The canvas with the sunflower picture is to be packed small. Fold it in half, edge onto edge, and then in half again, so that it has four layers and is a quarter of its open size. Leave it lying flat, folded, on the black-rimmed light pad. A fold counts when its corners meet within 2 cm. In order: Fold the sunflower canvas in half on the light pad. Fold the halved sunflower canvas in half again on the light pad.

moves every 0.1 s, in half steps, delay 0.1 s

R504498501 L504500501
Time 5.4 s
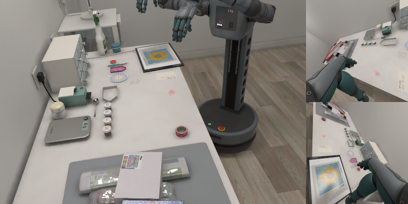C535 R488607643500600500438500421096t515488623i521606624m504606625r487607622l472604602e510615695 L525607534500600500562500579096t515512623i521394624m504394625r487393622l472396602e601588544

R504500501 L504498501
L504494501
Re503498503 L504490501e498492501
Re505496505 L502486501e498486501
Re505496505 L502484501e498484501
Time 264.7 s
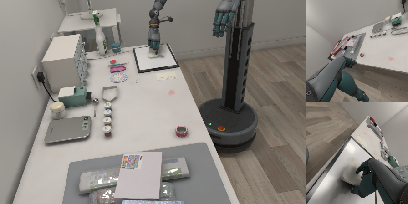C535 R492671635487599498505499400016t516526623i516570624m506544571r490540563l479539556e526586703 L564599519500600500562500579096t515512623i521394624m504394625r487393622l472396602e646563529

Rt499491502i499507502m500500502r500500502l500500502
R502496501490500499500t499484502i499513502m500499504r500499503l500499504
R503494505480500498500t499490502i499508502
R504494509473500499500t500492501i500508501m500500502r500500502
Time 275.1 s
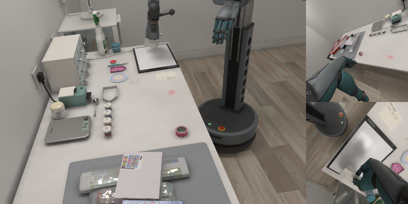C535 R490644633482548586502587451000t515541623i516556625m507545563r490543556l478542551e500546643 L565608519500600500562500579096t515512623i521394624m504394625r487393622l472396602e646571529

Re505518512 L504536501e498538499
Re507518510 L503538503e498538499
R501498502502500499500e509520513 L501540502e498542499
Re508522515 L502540501e496544499
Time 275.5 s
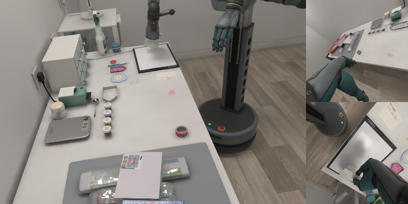C535 R490644633482548586502587451000t515541623i516556625m507545563r490543556l478542551e502550646 L565616519500600500562500579096t515512623i521394624m504394625r487393622l472396602e647579529

R502498501e508522515 L502542501e498544499
Re509522513 L502542501e498542499
Re509522513 L502544501e498542499
Re509522511 L502542501e498542499
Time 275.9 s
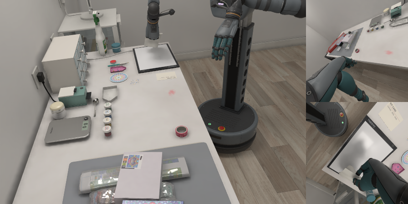C535 R490644633482548586503588452000t515541623i516556625m507545563r490543556l478542551e504554650 L565626519500600500562500579096t515512623i521394624m504394625r487393622l472396602e647589529

Re509524511 L501540502e498542499
R501500502e509526511 L501540502e498542499
Re509526511 L502538501e498542499
Re510526509 L502536501e498540499
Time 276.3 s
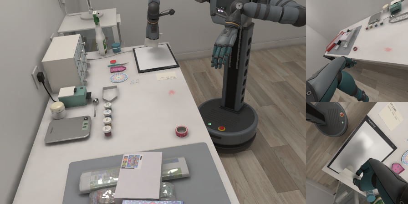C535 R490644633482548586503588452000t515541623i516556625m507545563r490543556l478542551e506560654 L565635519500600500562500579096t515512623i521394624m504394625r487393622l472396602e646598529

Re510526509 L502534501e498538499
Re510526507 L501530502e498536499
R502500501e509522505 L501526502e498532499
Re508518502 L502524501e498528499
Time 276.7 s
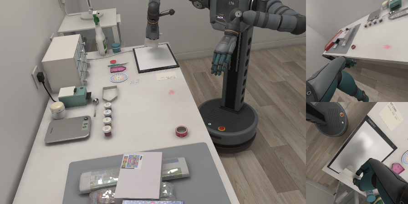C535 R490644633482548586503588452000t515541623i516556625m507545563r490543556l478542551e509565657 L565643519500600500562500579096t515512623i521394624m504394625r487393622l472396602e646607529

Re504516501 L502522501e498524499
Re502512501 L501518502e498518499
Re502510499 L501514502e498514499
R502502501 L502510501e498510499
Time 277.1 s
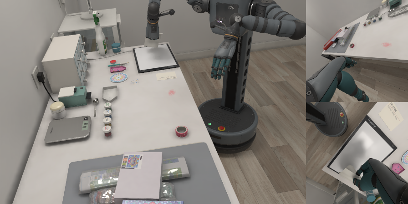C535 R490644633482548586503588452000t515541623i516556625m507545563r490543556l478542551e510569659 L565648519500600500562500579096t515512623i521394624m504394625r487393622l472396602e646612529

hold
hold
hold
hold
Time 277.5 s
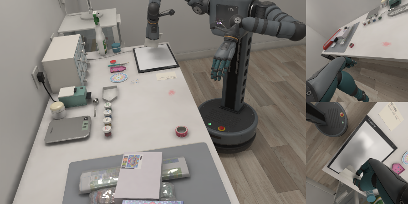C535 R490644633482548586503588452000t515541623i516556625m507545563r490543556l478542551e510570659 L565649519500600500562500579096t515512623i521394624m504394625r487393622l472396602e646613529

R502510501502500501500
R503520497504500501500e486512484
R505522491504500501500e483518481
R504522487e486518477
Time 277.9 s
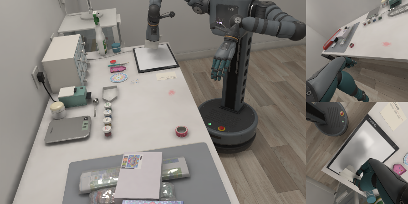C535 R490647632482546587503589454000t515541623i516556625m507545563r490543556l478542551e509571657 L565649519500600500562500579096t515512623i521394624m504394625r487393622l472396602e646612529

R504518478502500501500e485522473
R506516472e483524472
R507518469e483526470
R507520467e486526469
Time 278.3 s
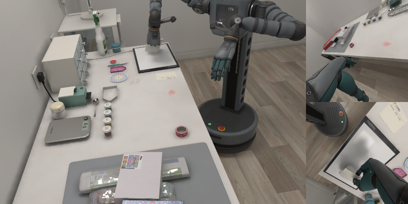C535 R491651627482545588503589455000t515541623i516556625m507545563r490543556l478542551e506575652 L565649519500600500562500579096t515512623i521394624m504394625r487393622l472396602e646612529

R507522467e489522464
R505524468e489524464
R504528470e489530466
R505528474
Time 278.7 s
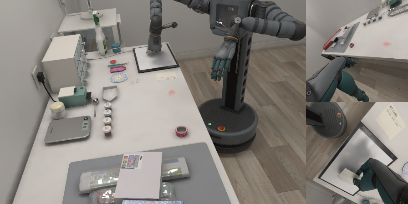C535 R492656619482545588503589455000t515542623i516556625m507545563r490543556l478542551e503580645 L565649519500600500562500579096t515512623i521394624m504394625r487393622l472396602e646612529

R504526478498500501500
R504524478496500501500
R505524483
R503520488498500499500 L501500502
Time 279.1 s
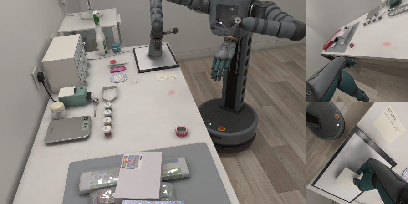C535 R493662614482546587502589454000t515542623i516556625m507545563r490543556l478542551e503584639 L565649519500600500562500579096t515512623i521394624m504394625r487393622l472396602e646612529

R502512494i502490496
hold
hold
hold
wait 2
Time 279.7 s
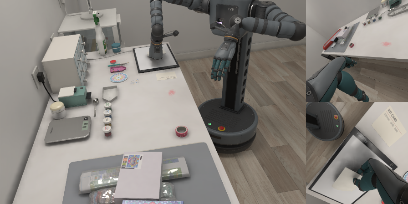C535 R493665612482546587503588453000t515542623i517556625m507545563r490543556l478542551e502586637 L565649519500600500562500579096t515512623i521394624m504394625r487393622l472396602e646612529

R501498502
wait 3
R497498503484500500500t501507498i501491497m500500501r500500501
R495498505469500500500t500501500i500496499m500500502r500499504l501498503
R497498510463500498500t500494501i499502500m500500506r500498508l501498506
R501500511463500498500t500492501i499503500m500499506r500499505l501498507
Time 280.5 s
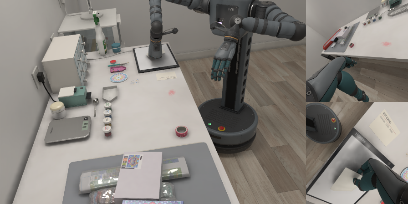C535 R492665612482556581503582443000t515542623i516557625m507545564r490542557l478542552e501585644 L565649519500600500562500579096t515512623i521394624m504394625r487393622l472396602e646613529

R501500511465500499500t501488501i499507500
R501500511465500499500t501492501i500504500m500500503r500500502l500499503
R501502511463500498500t500492500i499506500
R501504513463500498500t500498500i500502500m499500502r500500502
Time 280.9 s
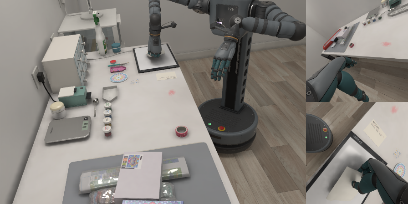C535 R492665614483577562504564423007t515531624i515562625m507544570r490541563l479539558e501588663 L565649519500600500562500579096t515512623i521394624m504394625r487393622l472396602e646613529

R500504515465500499500t500496500i500506500m499500502r500500502
R500504515465500499500t500499500i500503500
R503504513465500499500t500495500i500506500m500500502
R503506511467500499500t500498500i499502500r500499501
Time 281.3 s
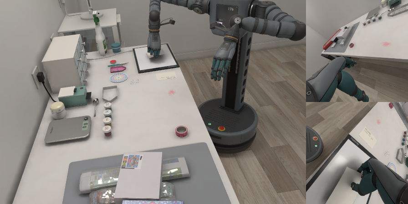C535 R491667615485591538505539408014t515527624i516567625m506544572r490541565l478539559e504602683 L565649519500600500562500579096t515512623i521394624m504394625r487393622l472396602e646613529

R503508511467500499500t500492500i499507500m500499501
R503506511469500500500t500496500i499503500m500499501
R503504505482500499500t501491500i500508500
R502502499492500498500t500496500i500503500
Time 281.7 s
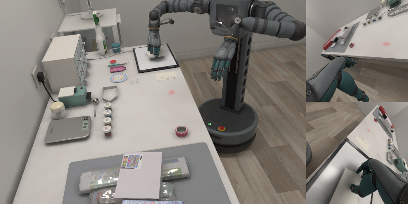C535 R492669617485598514506515401023t515521624i515573625m506544574r490540566l478539559e513625696 L565649519500600500562500579096t515512623i521394624m504394625r487393622l472396602e646613529

R502500494t500494500i500506500
R502498494498502499500t500499500i500501500
R503498497498500501500t500496500i500505500
R503498497498500501500t500498500i500502500
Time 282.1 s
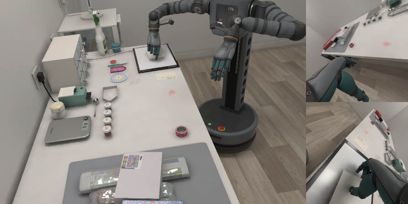C535 R491669616486599510505511401031t515515624i515579625m506543574r490540566l478539559e514627697 L565649519500600500562500579096t515512623i521394624m504394625r487393622l472396602e646613529

R504500495t500494500i500506500
R504500495498500499500t500498500i500501500
R501498496496500499500t500494500i500506500
R501498496t500498500i500502500e496490499
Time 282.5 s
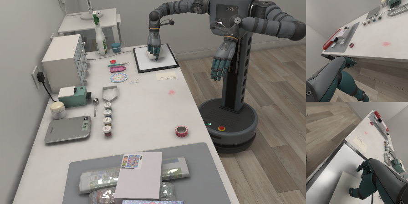C535 R492669614486599508505509401037t515511624i515583626m506543574r490540566l478539559e514627697 L565649519500600500562500579096t515512623i521394624m504394625r487393622l472396602e646613529

R504500495498500501500t500493500i500506500e496490499
R504500495498500501500t500495500e496492499
hold
hold
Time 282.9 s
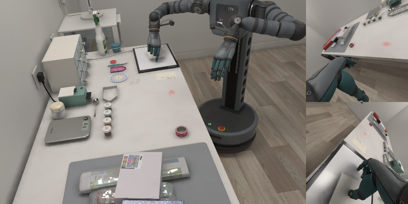C535 R492669613486599506505507400046t515505624i515588626m506543574r490540566l478539559e514626697 L565649519500600500562500579096t515512623i521394624m504394625r487393622l472396602e646613529

Ri500501500
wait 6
R504486501498500499500
R505470504496500499500
R507454510492500500500
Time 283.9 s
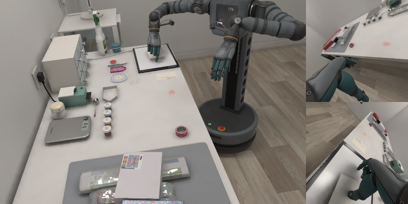C535 R492668613486599506505506400048t515504624i515590626m506543574r490540566l478539559e514626697 L565649519500600500562500579096t515512623i521394624m504394625r487393622l472396602e646613529

R509446521487500501500
R512444541485500500500
R512448560484500500500
R514460577482500499500
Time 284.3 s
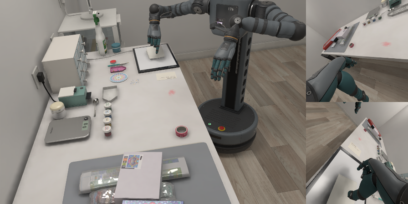C535 R493657618486599497505497400048t515504624i515590626m506543574r490540566l478539559e520634699 L565649519500600500562500579096t515512623i521394624m504394625r487393622l472396602e646613529

R515474589480500498500
R514486593480498498500
R508494590484498500500e560536506
R506500576488500499500
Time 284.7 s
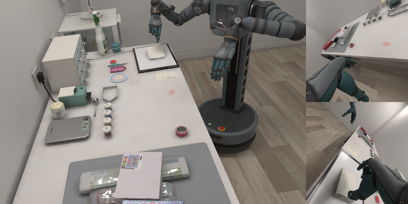C535 R496650636487597481505481402048t515504624i515590626m506543574r490540566l478539559e535649701 L565649519500600500562500579096t515512623i521394624m504394625r487393622l472396602e646613529

R504502559492500498500
R501500534496500499500
hold
R502500501
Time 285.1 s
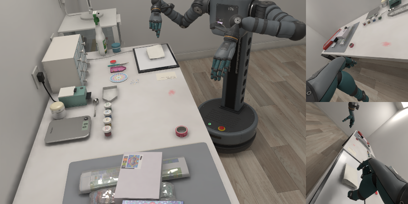C535 R496650648488596473505474404048t515504624i515590626m506543574r490540566l478539559e543653702 L565649519500600500562500579096t515512623i521394624m504394625r487393622l472396602e646613529

hold
R503500497t500502500i500498500
R504504485508498500500t500503500
R508510471516496500500t501507500i501493500m500500497r500501498l501501498
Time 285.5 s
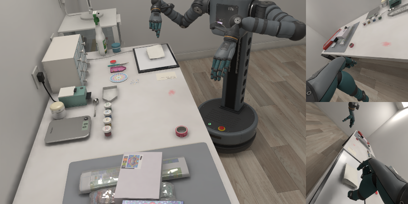C535 R496651648488596474505474403047t515504624i515590626m506543574r490540566l478539559e542653702 L565649519500600500562500579096t515512623i521394624m504394625r487393622l472396602e646613529

R511514460518494501500t500504500i500497500m500501500r500501500l501500500
R510516455516492502500i500498500m500501500
R510518457516494502500t500507500i500493500m500500499r500500499l500500499
R510518463516496502500t500504500i500496500m500499501r500499500l500500501
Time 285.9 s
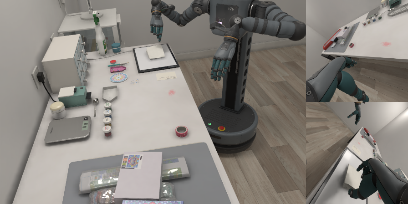C535 R498654640488598486510487401040t515509624i515585626m506544574r490541566l479539559e538649702 L565649519500600500562500579096t515512623i521394624m504394625r487393622l472396602e646613529

R509518475512496501500t500504500i500496500
R506520485510496501500t500503500i500495500m500500501r500500501l500500501
R503522497508498502500t500503500
R501522504t500503500
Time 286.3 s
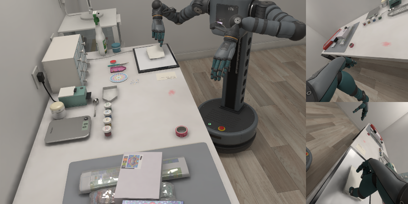C535 R499659634487599496513498401032t515514624i515579626m506543574r490540566l479539560e533646703 L565649519500600500562500579096t515512623i521394624m504394625r487393622l472396602e646613529

R503526505i500497500
R501530502t500507499i500492499m500500498r500500498l500500499
R502532501t500501500i500498500m500500501r500500501l501500500
R502528501i500502500m500500501r500500501
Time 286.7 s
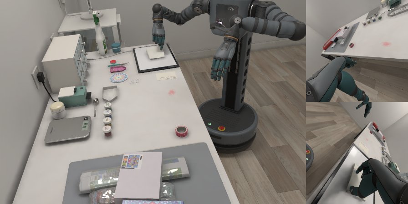C535 R499665635487599498513499401025t515518624i515573626m506544574r490540566l478539559e536648703 L565649519500600500562500579096t515512623i521394624m504394625r487393622l472396602e646613529

R504522501t500498500r500500501l500500501
R502516501
R502510501i500502500
R502506501
